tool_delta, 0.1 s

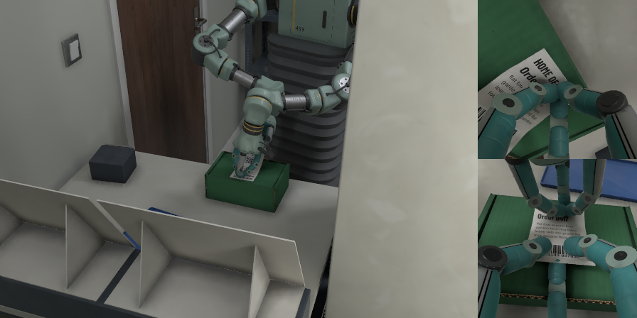R 38 924 1498, -29 47 -83, -79 38 49, 16, tips 0 -15 147, 13 8 146, -15 8 148. L 1 946 1414, -22 98 -2, -34 -9 -94, 0, tips 0 7 147, 4 -4 146, -8 -3 148. Base. Camera 1051, 0 54 84, 100 1 0

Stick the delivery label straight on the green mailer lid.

R498501493495489500499t500500500i500500500m500500500 L503498509501501500501t500493497i493506496m511504495 B500500500
